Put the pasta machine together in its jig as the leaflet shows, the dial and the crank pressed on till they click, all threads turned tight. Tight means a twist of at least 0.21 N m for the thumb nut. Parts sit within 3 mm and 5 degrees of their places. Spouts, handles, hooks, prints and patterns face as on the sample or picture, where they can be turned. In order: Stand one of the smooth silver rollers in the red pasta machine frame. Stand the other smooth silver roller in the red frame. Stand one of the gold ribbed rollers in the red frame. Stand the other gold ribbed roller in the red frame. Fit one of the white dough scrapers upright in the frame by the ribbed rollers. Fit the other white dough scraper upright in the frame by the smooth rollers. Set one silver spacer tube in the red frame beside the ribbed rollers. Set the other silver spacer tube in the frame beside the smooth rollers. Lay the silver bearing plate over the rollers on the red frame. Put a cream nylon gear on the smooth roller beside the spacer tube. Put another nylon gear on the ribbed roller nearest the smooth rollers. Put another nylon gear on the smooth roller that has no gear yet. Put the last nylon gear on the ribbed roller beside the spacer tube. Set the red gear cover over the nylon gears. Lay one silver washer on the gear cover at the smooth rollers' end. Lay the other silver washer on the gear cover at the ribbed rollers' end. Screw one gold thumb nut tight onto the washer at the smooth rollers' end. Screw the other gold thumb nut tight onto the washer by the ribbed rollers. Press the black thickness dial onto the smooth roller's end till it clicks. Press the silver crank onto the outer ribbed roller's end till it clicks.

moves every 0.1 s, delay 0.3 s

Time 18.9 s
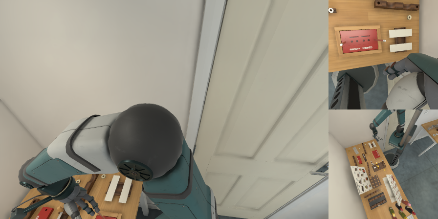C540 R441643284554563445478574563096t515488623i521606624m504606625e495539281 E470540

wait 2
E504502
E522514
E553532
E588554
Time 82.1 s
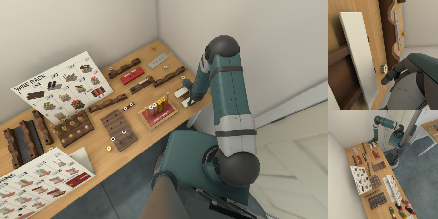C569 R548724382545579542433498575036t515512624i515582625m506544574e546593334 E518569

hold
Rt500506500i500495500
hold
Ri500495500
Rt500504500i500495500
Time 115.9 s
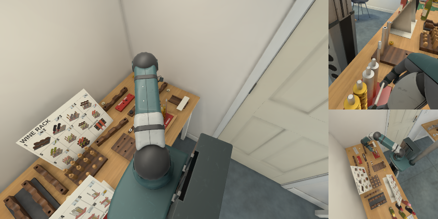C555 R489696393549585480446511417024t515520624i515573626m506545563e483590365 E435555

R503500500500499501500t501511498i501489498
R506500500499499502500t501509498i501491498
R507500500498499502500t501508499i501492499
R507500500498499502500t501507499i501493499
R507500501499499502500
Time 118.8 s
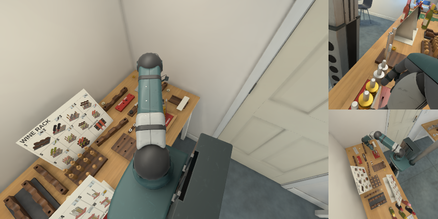C555 R494692394544587478448504414033t515514624i515580625m506543574e487589365 E435555

R497493502
R499498501
hold
hold
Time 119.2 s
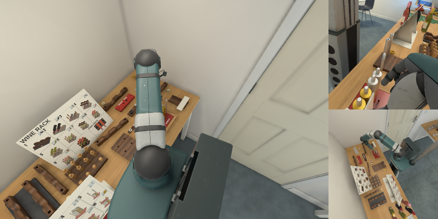C555 R492686396544587478450504414033t515514624i515580625m506543574e485586364 E435555

R499493501501501499500t500498500i500502500
R499487504503502498500
R497490509506504497500
R496497512509506495500
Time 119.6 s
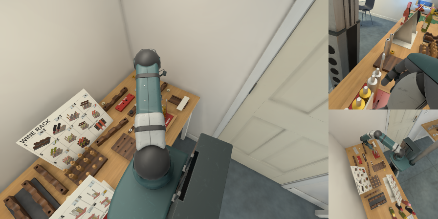C555 R492685396545587478449505414034t515513624i515580625m506543574e485585363 E435555

R494501516512508494500
R493502518514509494500
R493502519515510494500
R493502519515510495500
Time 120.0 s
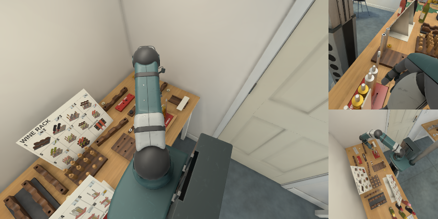C555 R490683401549586485444518419036t514512624i515582625m506543574e484582362 E435555

R494502520515511495500
R494503520515511496500
R494502520515512497500
R494502519514512497500
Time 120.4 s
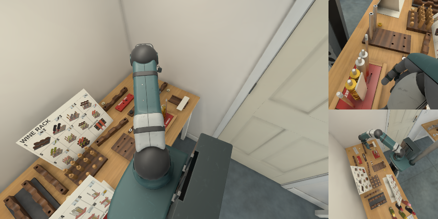C555 R487684409555584495435539434036t514512624i515582625m506543574e483579361 E435555

R495502519514512498500
R495502519514512499500
R494502520515512499500
R494502520515513500500
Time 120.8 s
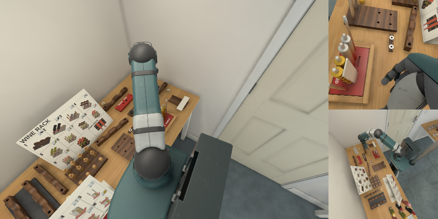C555 R485685418558581502428553456036t514512624i515582625m506543574e482577360 E435555

R494502520514513501500
R494502519514513501500
R494502519514513502500
R494502519514513502500
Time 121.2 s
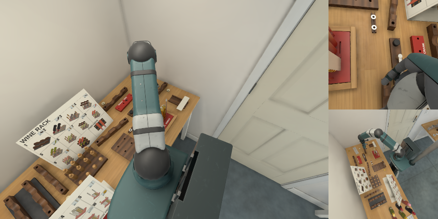C555 R483685426560580507422560481036t515512624i515582625m506543574e482576359 E435555

R494502519513513503500
R494502519513512504500
R494502519513512504500
R494501519513512505500
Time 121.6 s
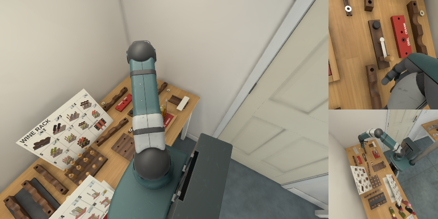C555 R480686434559580511419558508036t515512624i515582625m506543574e482575359 E435555

R494501519513513506500
R494502519514512506500
R494502519513512507500
R494502518513512507500
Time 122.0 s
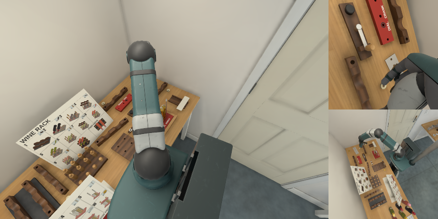C555 R478687443556582516419549533036t515512624i515582625m506543574e482575359 E435555

R494502518513512508500
R494502518513511508500
R494501519513511509500
R494501519513510509500
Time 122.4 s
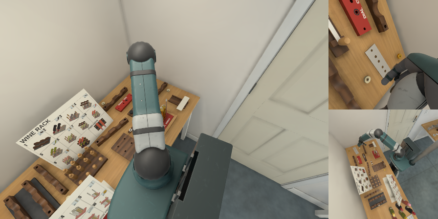C555 R476688451550584522423532554036t515512624i515582625m506543574e482576359 E435555

R494502518512510510500
R495502517511509510500
R496501513509507508500
R497501509507504505500
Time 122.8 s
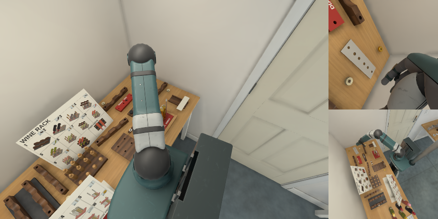C555 R473689459543585529429512570036t515512624i515582625m506543574e481579361 E435555

R498500505504502503500
hold
hold
hold
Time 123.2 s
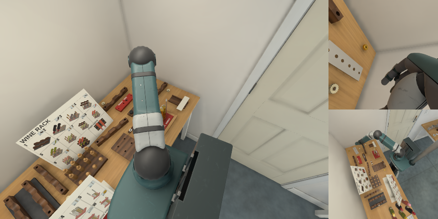C555 R472689463538586535434499575036t515512624i515582625m506543574e481582362 E435555

B498500503
B493500511
B485500524
R500500499 B476499537
B468499549
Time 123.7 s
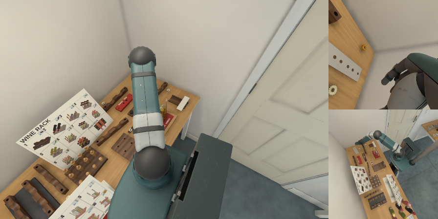C555 R472689463538586535434498575036t515512624i515582625m506543574e482582362 E435555

R500499499 B461498559
R500499499 B455497567
B451497575
R500500499 B449496577
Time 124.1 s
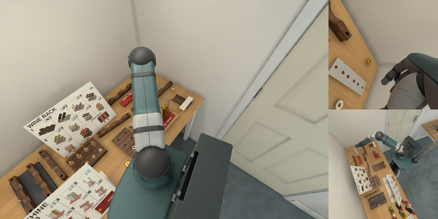C555 R472689463538586535434498575036t515512624i515582625m506543574e481582362 E435555

R500500500 B447496580
B446496581
B448496578
B451496575
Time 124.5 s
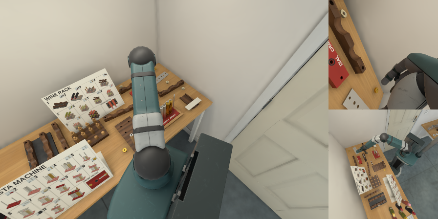C555 R471689463538586535434498575036t515512624i515582625m506543574e481582362 E435555

B454497568
B459497560
B466498551
B474498540
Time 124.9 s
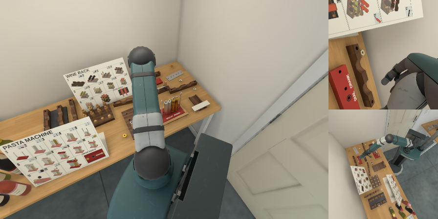C555 R471689463538586535434498575036t515512624i515582625m506543574e481582362 E435555

R500501501 B482499526
B490499515
R502500501 B494499504
R500500501 B490499496
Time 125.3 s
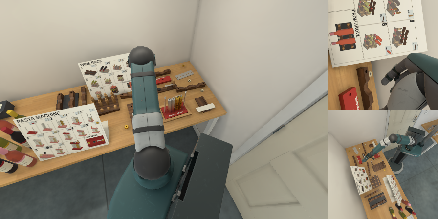C555 R471689463538586535434498575036t515512624i515582625m506543574e481582362 E435555

B479500489
B467500481
B456500474
R501499499 B447501470
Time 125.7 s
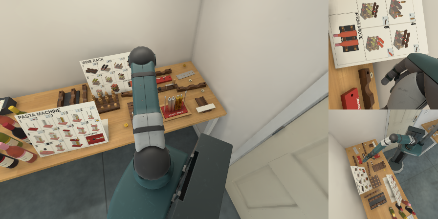C555 R472690463538586535434499575036t515512624i515582625m506543574e483582361 E435555

B439502465
R502500500 B434502462
B431502462
B430503461
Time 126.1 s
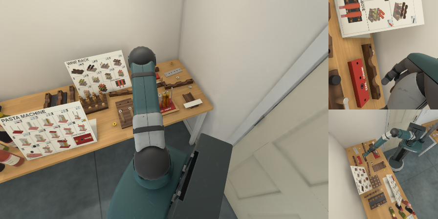C555 R472689463538586535434499575036t515512624i515582625m506543574e482582362 E435555

B430503461
B433503463
R500499499 B438502468
B446502471
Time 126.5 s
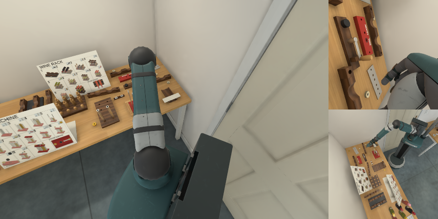C555 R472689463538586535434498575036t515512624i515582625m506543574e482582362 E435555

R498500500500500500500 B454502476
B464502481
R498500500 B475501489
R498500500 B487501496
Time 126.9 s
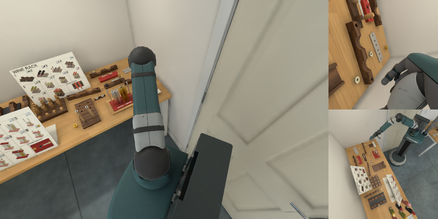C555 R472689463538586535434498575036t515512624i515582625m506543574e481582362 E435555

hold
hold
hold
hold
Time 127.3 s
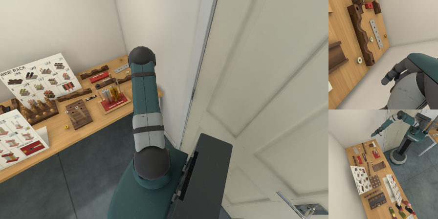C555 R471689463538586535434498575036t515512624i515582625m506543574e481582362 E435555

hold
hold
B500500500
R500497500
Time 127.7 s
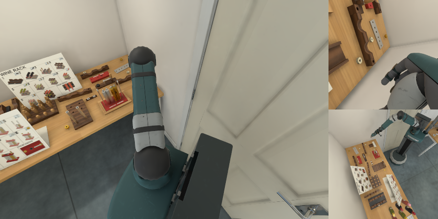C555 R472689463538586535434498575036t515512624i515582625m506543574e481582362 E435555

R501495500
R501498500
R501503501
R501510502
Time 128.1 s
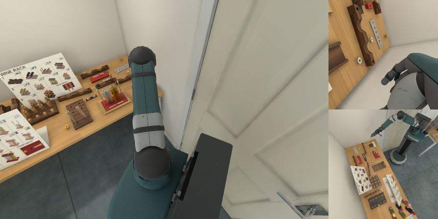C555 R472688463538586535434498575036t515512624i515582625m506543574e481581362 E435555

R502517502
R503528502
R504536503501500499500
R505542503
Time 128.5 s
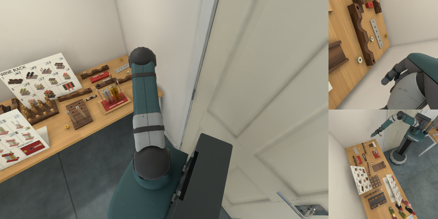C555 R472692464538586535435498576036t515512624i515582625m506543574e481584363 E435555

R505541504
R503534503
R502524501
R500512500
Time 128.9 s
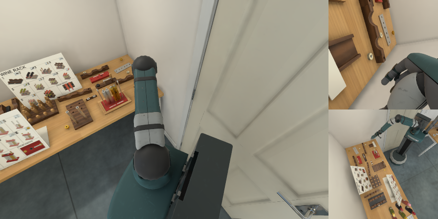C555 R474708465539585535435499576036t515512624i515582625m506543574e482598367 E435555

hold
hold
hold
R495510498500500501500
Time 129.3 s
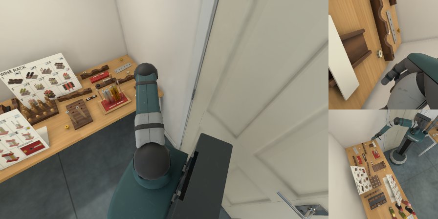C555 R475714466539585535435499576036t515512624i515582625m506543574e482604368 E435555

R491521497499500501500
R491530497499500501500
R495531498
R498525499
R499516499
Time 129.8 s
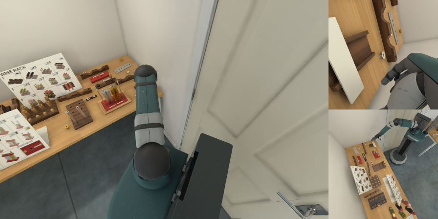C555 R472720465538586535435499576036t515512624i515582625m506543574e481610368 E435555

R499508499
hold
hold
hold
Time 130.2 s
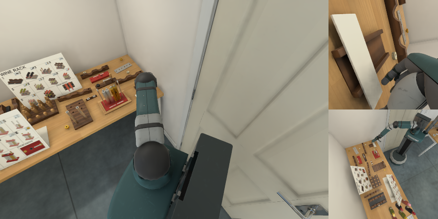C555 R472729465538586535435498576036t515512624i515582625m506543574e481617368 E435555

Rt501506500i501495500
hold
Ri500495500
Rt500504500i500495500
Rt500503500i500495500
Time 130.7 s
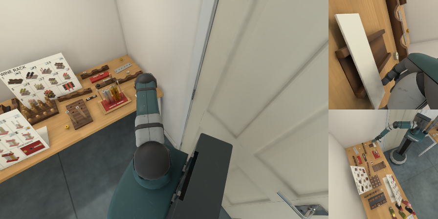C555 R471729464538586535435498576030t515516624i515578626m506543574e481617368 E435555

Rt500499500i500498500
Rt500503499i500496499
Rt500504499m500500497
R500497500t500506499i500495499
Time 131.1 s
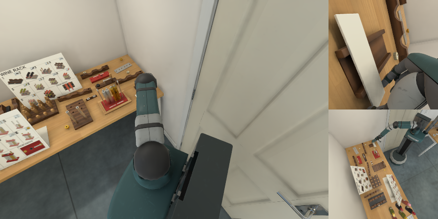C555 R471729464538586535435498576027t515518624i515575626m506543574e481617368 E435555

R500493500t500505500m500500497
R499486500499501501500m500500497
R498477500497502502500m500500497
R497468500495503503500
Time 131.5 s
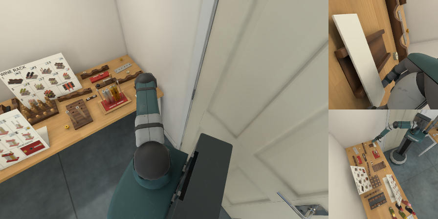C555 R472728464538586535435498576025t515518624i515574625m506543571e481616368 E435555

R497463499494504504500
R495462497494505505500
R493462496494505505500
R492463495494505505500
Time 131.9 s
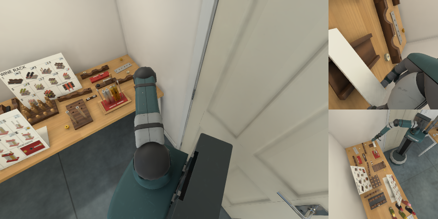C555 R470717464536589528438500578025t515518624i515574625m506543568e480605368 E435555

R491463494494505505500
R489464493494506505500
R486466491493507506500
R485471490494507506500
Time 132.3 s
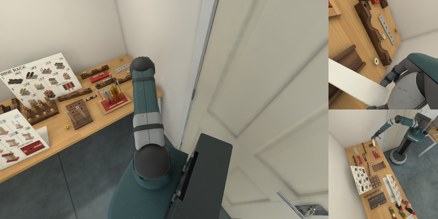C555 R467701462531593519444502583025t515518624i515574625m506543568e479592365 E435555

R486476491495506505500
R490484494497504504500
R495493497498502502500
hold
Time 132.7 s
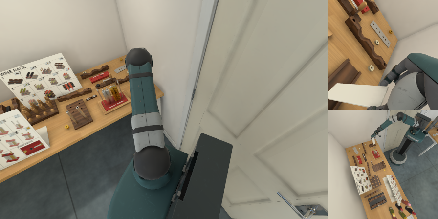C555 R461689458524597509451504587025t515518624i515574625m506543568e478582361 E435555

R500500500
hold
R500494498499499499500
R501486496499498498500
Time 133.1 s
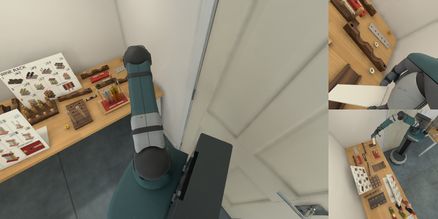C555 R460687457523597506453505588025t515518624i515574625m506543568e477581361 E435555

R503480491497496497500
R505479485494493494500
R507480479491491492500
R508479476490489492500
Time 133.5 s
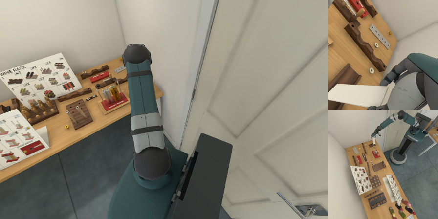C555 R460683455525597505450508586025t515518624i515574625m506543568e478577359 E435555

R509478474489488492500
R509477473489487492500
R509478473489487492500
R509478474489487493500
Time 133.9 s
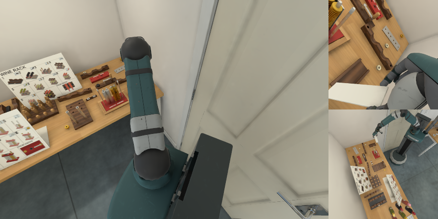C555 R464674445535593497440525576025t515518624i515574625m506543568e478568354 E435555

R509478474488487493500
R510477473488486494500
R510478472488486494500
R510478473488486495500
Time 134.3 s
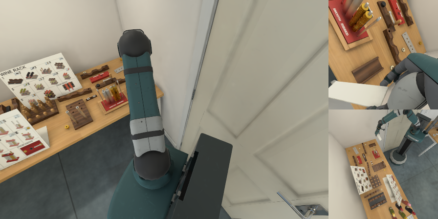C555 R468665434546588491431542559025t515518624i515574625m506543568e479561349 E435555

R510478473488486496500
R510478473488486496500
R510478473487487497500
R509478474488487497500
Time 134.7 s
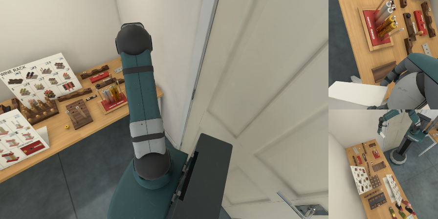C555 R472655423554583488424555536025t515518624i515574625m506543568e480555344 E435555

R508481478489489498500
R506486483492492499500
R504491489495495499500
hold
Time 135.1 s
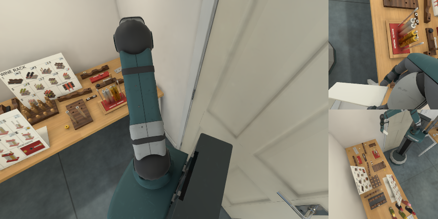C555 R476647412560579486422561512025t515518624i515574625m506543568e481551340 E435555

R500499499499499500500
R500500500499500500500
hold
R500500500
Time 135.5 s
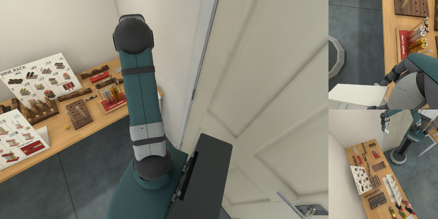C555 R477644409561578485422562506025t515518624i515574625m506543568e482550339 E435555

B502500501
B509500506
B520500513
B532501520
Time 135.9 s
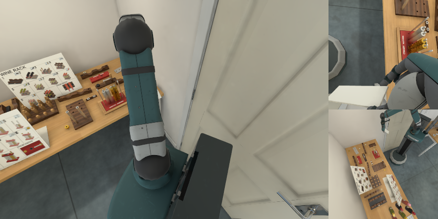C555 R477644409561578485422562506025t515518624i515574625m506543568e482550339 E435555

B542501526
R497501500 B551501531
B558502535
R498500500 B564502540
